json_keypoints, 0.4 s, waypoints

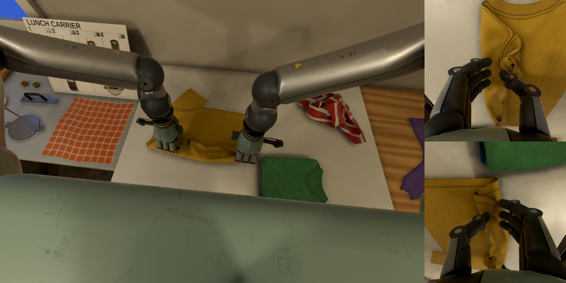R 377 -82 876, -2 2 -100, -100 5 2, 13, tips 0 -16 145, 23 14 146, 0 14 146, -23 14 146. L 395 179 873, -1 0 -100, 98 -18 -1, 13, tips 0 16 145, 23 -15 147, 0 -15 147, -23 -15 146. Base. Head 6 64. Camera 117 7 1495, 43 4 -90, 10 -100 0
{"right": {"points": [379.0, -84.3, 996.3, 393.3, -82.4, 876.0, 360.2, -80.8, 876.7], "thumb": [0.0, -16.4, 144.9], "index": [23.0, 14.5, 146.5], "middle": [0.0, 14.4, 146.5], "ring": [-23.0, 14.0, 146.5]}, "left": {"points": [396.1, 178.8, 993.1, 411.3, 175.7, 872.9, 378.8, 181.7, 873.2], "thumb": [0.0, 16.1, 144.7], "index": [23.0, -14.6, 146.9], "middle": [0.0, -14.7, 146.7], "ring": [-23.0, -14.6, 146.4]}, "base": [0.0, 0.0, 0.000], "head": [0.098, 1.122]}

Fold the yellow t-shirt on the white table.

{"right": {"points": [379.1, -84.7, 991.9, 393.3, -82.8, 871.7, 360.4, -81.2, 872.3], "thumb": [0.0, -16.1, 144.5], "index": [23.0, 14.1, 146.5], "middle": [0.0, 14.9, 147.2], "ring": [-23.0, 14.3, 146.6]}, "left": {"points": [396.4, 179.3, 988.9, 411.6, 176.2, 868.8, 378.8, 182.1, 869.1], "thumb": [0.0, 16.7, 144.5], "index": [23.0, -15.1, 146.7], "middle": [0.0, -14.3, 146.2], "ring": [-23.0, -15.1, 146.8]}, "base": [0.1, -0.2, 0.000]}
